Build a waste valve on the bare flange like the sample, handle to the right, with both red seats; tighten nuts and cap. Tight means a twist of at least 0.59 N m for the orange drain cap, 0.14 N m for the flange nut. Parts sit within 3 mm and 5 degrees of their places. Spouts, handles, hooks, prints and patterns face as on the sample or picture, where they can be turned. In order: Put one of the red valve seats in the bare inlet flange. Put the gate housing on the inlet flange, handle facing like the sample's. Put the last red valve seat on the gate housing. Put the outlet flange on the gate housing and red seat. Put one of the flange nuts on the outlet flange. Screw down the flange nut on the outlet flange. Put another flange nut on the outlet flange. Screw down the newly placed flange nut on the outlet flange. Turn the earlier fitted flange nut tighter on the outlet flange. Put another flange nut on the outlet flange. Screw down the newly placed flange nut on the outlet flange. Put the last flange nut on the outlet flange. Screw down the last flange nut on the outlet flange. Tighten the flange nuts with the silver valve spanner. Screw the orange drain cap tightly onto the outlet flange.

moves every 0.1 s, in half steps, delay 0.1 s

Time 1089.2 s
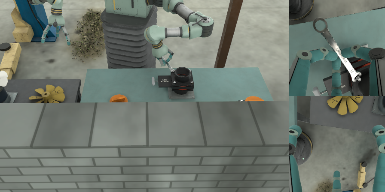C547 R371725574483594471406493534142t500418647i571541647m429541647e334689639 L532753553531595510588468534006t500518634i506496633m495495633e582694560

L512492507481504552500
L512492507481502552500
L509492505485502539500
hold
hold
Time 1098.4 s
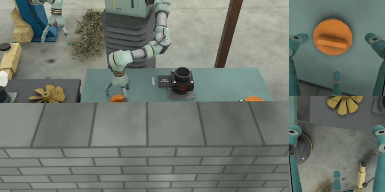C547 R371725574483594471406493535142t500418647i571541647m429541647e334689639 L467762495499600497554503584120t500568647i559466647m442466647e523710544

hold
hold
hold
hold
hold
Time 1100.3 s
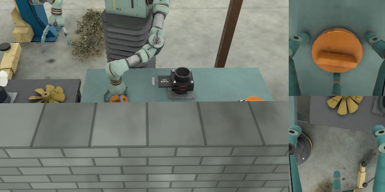C547 R371725574483594471406493535142t500418647i571541647m429541647e334689639 L465774495500600500555500584120t500568647i559466647m442466647e515714546

hold
Lt500493500i496502500m504503500
hold
Li496502500m504502500
Li496503500m504502500
Li496503500m504502500
Lt500499500i496503500m504503500
Lt500498500i496502500m504503500
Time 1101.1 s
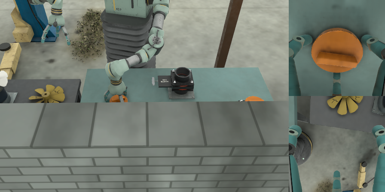C547 R371725574483594471406493535142t500418647i571541647m429541647e334689639 L465774495500600500555500584106t500561647i553470647m448470647e515714546

Lt500497500i496502500m504502500
Lt500496500i496502500m505502500
Lt500496500i499500500m501500500
Lt500501500
Lt500491500i486508499m514508499
Lt500480498i472516495m528516495
Lt500471496i463521491m537521491
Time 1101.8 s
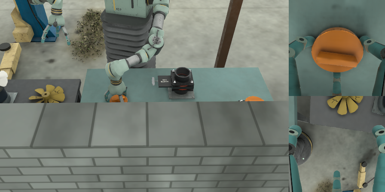C547 R371725574483594471406493535142t500418647i571541647m429541647e334689639 L465774495500600500555500584095t500557647i548473646m453473646e515714546

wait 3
L515476506500508500500
L531456509502516501500
L561436519500534500500
L588428528502548501500
L607424533500558500500
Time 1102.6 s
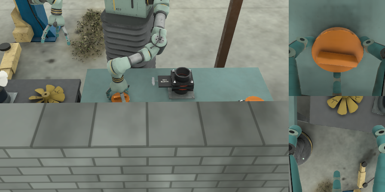C547 R371725574483594471406494535142t500418647i571541647m429541647e334689639 L468769496500600500562500579094t500556647i547473646m453474646e521711544

L613424534502564501500
L615426534502566501500
L617428535502568501500
L619430536500568500500
L623436537501570498500
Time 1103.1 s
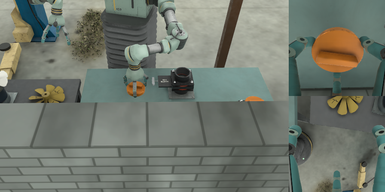C547 R371725574483594471406493535142t500418647i571541647m429541647e334689639 L491754503500600500590500543094t500556647i547473646m453474646e548702545

L625440538501570498500
L625442538503570499500
L623440537502570501500
L623444537502572501500
L627456538500574500500
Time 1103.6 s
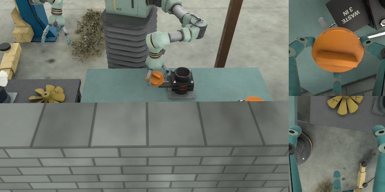C547 R371725574483594471406493535142t500418647i571541647m429541647e334689639 L517741511500600500600500493094t500556647i547473646m453474646e573691553

L628470539500576500500
L628484539500576500500
L623492537500572500500
L603500532501560498500
L578504525501546498500
